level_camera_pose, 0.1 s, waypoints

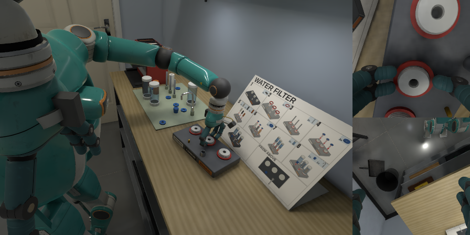R -132 221 163, 0 100 0, 4 0 100, 126, tips 0 -75 146, 12 74 147, -12 74 147. L 164 528 624, 0 100 0, -68 0 -74, 45, tips 0 36 132, 12 -26 131, -12 -27 131. Base. Camera 571, 3 56 83, 100 -5 0
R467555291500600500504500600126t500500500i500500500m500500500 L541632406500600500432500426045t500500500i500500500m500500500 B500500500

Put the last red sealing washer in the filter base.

L541633406500600500432500427031t500493498i500504498m500507497
